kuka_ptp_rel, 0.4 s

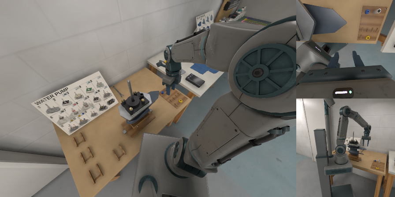R joints 13 3 31 121 -7 63 -36, 390 85 284, -8 -12 -99, 85 -53 0, 44. Torso joints 463. Base. Head 9 55. Camera -5 161 739, 57 9 -82, 15 -99 0

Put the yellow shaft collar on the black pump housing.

PTP_REL {A1 -1.79, A2 14.24, A3 -3.49, A4 -4.56, A5 -16.90, A6 0.11, A7 1.19}
